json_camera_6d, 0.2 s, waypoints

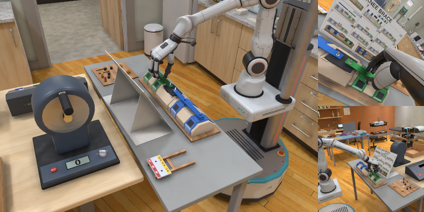R 16 -163 1467, -3 81 59, -90 24 -38, 19, tips 21 45 176, 34 86 178, 9 86 177, -14 60 79, -31 59 72. Base. Camera 825, 2 -81 -59
{"arm": {"position": [0.016, -0.163, 1.467], "rotation": [0.444, 0.538, -0.716, -0.895, 0.236, -0.378], "gripper": 0.019, "thumb": [0.021, 0.045, 0.176], "index": [0.034, 0.086, 0.178], "middle": [0.009, 0.086, 0.177], "ring": [-0.014, 0.060, 0.079], "little": [-0.031, 0.059, 0.072]}, "base": [0.000, 0.000, 0.000]}

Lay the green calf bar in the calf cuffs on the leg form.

{"arm": {"position": [0.016, -0.161, 1.469], "rotation": [0.444, 0.537, -0.717, -0.895, 0.236, -0.378], "gripper": 0.005, "thumb": [0.022, 0.057, 0.173], "index": [0.033, 0.079, 0.176], "middle": [0.009, 0.080, 0.176], "ring": [-0.014, 0.061, 0.079], "little": [-0.030, 0.059, 0.072]}, "base": [0.000, -0.001, 0.000]}
